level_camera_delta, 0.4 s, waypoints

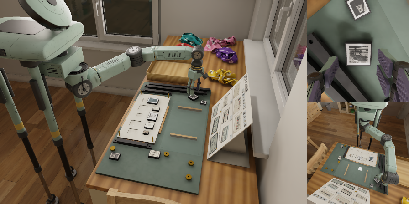R 238 847 1285, 0 100 0, -75 0 -66, 59. Base. Camera 922, -1 59 81, 100 2 0

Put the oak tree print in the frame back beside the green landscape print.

R499538500
